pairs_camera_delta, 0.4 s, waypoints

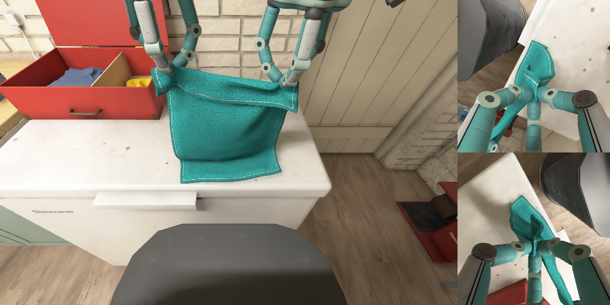R 86 -115 300, -6 69 72, -86 33 -38, 5, tips 0 -10 143, 8 6 142, -9 7 143. L -87 -132 297, 6 69 72, -86 -33 38, 5, tips 0 12 143, 8 -4 143, -9 -5 142. Base. Head 0 48. Camera 401, 0 -67 -75

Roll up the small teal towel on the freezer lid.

R: position x=+1 y=-5 z=+39 rotation rx=+2.3 ry=+0.2 rz=+0.1 grip=+5 thumb thumb_x=+0 thumb_y=+18 thumb_z=-11 index index_x=-22 index_y=-14 index_z=-18 middle middle_x=+23 middle_y=-14 middle_z=-17 | L: position x=-1 y=-4 z=+42 rotation rx=+2.1 ry=-0.3 rz=-0.2 grip=+5 thumb thumb_x=+0 thumb_y=-17 thumb_z=-10 index index_x=-22 index_y=+12 index_z=-17 middle middle_x=+24 middle_y=+14 middle_z=-18 | base forward=-1 left=+0 turn_left=+0.0 | head pan=+0.1 tilt=-0.2
